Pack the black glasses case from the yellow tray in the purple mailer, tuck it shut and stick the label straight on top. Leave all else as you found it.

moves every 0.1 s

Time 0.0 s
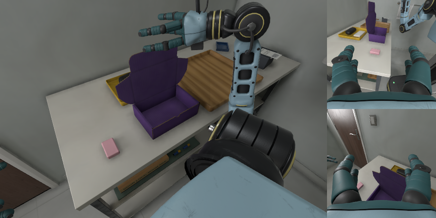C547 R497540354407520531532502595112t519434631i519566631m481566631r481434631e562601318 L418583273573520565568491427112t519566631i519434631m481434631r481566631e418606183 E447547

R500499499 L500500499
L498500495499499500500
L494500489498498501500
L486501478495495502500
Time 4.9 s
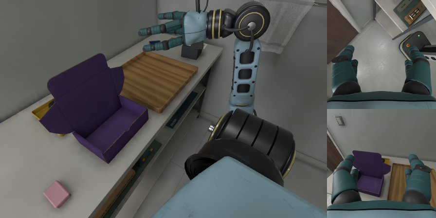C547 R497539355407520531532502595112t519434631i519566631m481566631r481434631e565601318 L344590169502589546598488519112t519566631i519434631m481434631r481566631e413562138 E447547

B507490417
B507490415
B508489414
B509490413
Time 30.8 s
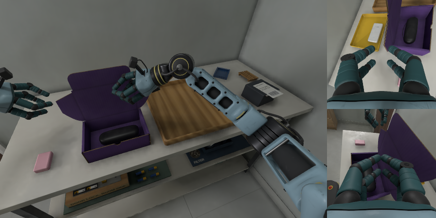C543 R467577350412546507493472596000t519492631i519507631m481510631r481491631e573583307 L404583344550568554554524420027t519522631i519479631m481478631r481521631e382569242 E484542

R514503500t500486500i500515500m500514501r500485500
R525491499t500484500i500517500m500515500r500484500
R534482498501500500500t500486500i500515500m500513500
R541477498500500499500t500494500i500507500m500506500r500493500
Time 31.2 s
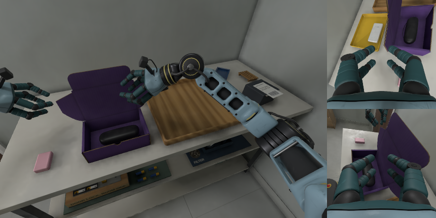C543 R475574350411545508494470595029t519477631i519522632m481523631r481477631e579583306 L404583344550568554554524420027t519522631i519479631m481478631r481521631e382569242 E484542

R544479504500500497500t500499500r500498500
R543487514499501494500
R538499528499501490500m500499500r500501500
R531512541498502488500t500501500
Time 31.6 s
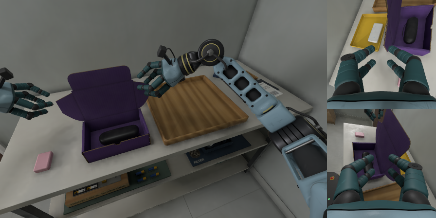C543 R488571356415552509492471595030t519477631i519523632m481523631r481476631e585579305 L404583344550568554554525420027t519522631i519479631m481478631r481521631e382569242 E484542

R524521550498502486500
R518526552498503486500
R514525547499503487500i500499500m500499500r500501500
R511520536500503490500
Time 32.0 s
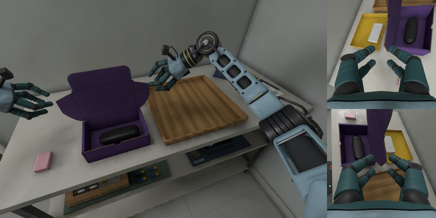C543 R494579371423563509491475596029t519478631i519523632m481523631r481477631e579574309 L404583344550568554554525420027t519522631i519479631m481478631r481521631e382569241 E484542

R508513523500502493500
R505507512
R502502504
hold
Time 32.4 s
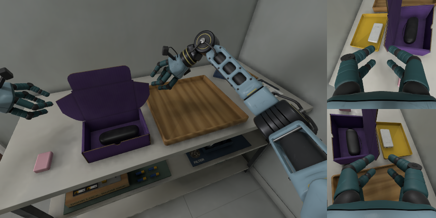C543 R496582377427567510491476597028t519478631i519522632m481522631r481478631e576572311 L404583344550568554554525420027t519522631i519479631m481478631r481521631e382569241 E484542

hold
R498501498500500499500 L503501500
R494503497499500499500 L507502501499500500500
R489506496498500499500 L512505504498500499500
